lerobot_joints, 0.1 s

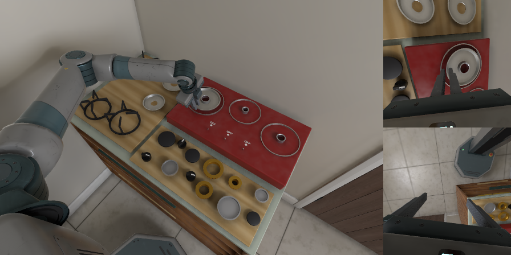R joints 91 75 -67 141 -71 105 -111, 361 -356 296, -1 0 -100, 0 100 0, 128. L joints 71 57 -78 103 63 -80 -27, 659 393 105, 30 9 -95, 91 27 31, 12. Torso joints 711. Base. Camera 256 -64 827, 36 43 -83, 77 -64 0
{"right_j1.pos": 90.7, "right_j2.pos": 74.8, "right_j3.pos": -66.8, "right_j4.pos": 140.9, "right_j5.pos": -70.8, "right_j6.pos": 104.8, "right_j7.pos": -111.5, "right_grip.pos": 100, "left_j1.pos": 71.0, "left_j2.pos": 57.3, "left_j3.pos": -77.8, "left_j4.pos": 102.9, "left_j5.pos": 62.8, "left_j6.pos": -79.9, "left_j7.pos": -26.9, "left_grip.pos": 10, "t1.pos": 711.2, "forward.pos": 0.0, "left.pos": 0.0, "turn_left.pos": 0.0}

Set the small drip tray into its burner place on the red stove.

{"right_j1.pos": 90.7, "right_j2.pos": 74.8, "right_j3.pos": -66.8, "right_j4.pos": 140.9, "right_j5.pos": -70.8, "right_j6.pos": 104.8, "right_j7.pos": -111.4, "right_grip.pos": 100, "left_j1.pos": 70.9, "left_j2.pos": 61.0, "left_j3.pos": -76.8, "left_j4.pos": 106.1, "left_j5.pos": 63.0, "left_j6.pos": -82.8, "left_j7.pos": -19.7, "left_grip.pos": 10, "t1.pos": 711.1, "forward.pos": 0.0, "left.pos": 0.0, "turn_left.pos": 0.0}
